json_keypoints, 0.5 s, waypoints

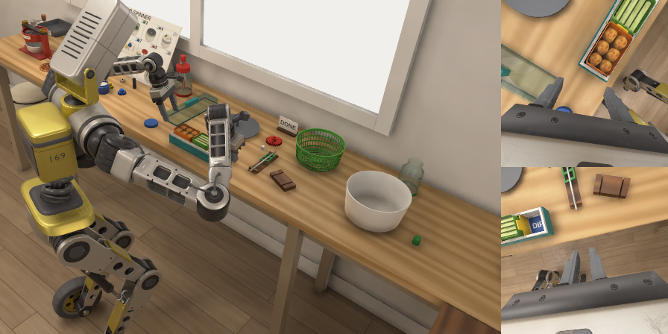R 436 -229 154, 35 11 -93, 29 -96 0, 18. L 436 186 100, 20 -26 -95, -81 -59 -1, 75. Base. Camera -325 -1254 1081, 51 62 -60, 81 -59 8
{"right": {"points": [394.1, -241.4, 265.4, 430.3, -210.5, 153.6, 441.4, -247.1, 153.6]}, "left": {"points": [412.6, 216.8, 213.6, 398.0, 157.8, 99.9, 474.3, 213.5, 100.3]}, "base": [0.0, 0.0, 0.000]}

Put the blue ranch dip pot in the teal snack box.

{"left": {"points": [374.0, 319.4, 219.3, 386.0, 259.4, 105.7, 432.0, 342.0, 106.3]}, "base": [0.1, -0.1, 0.000]}
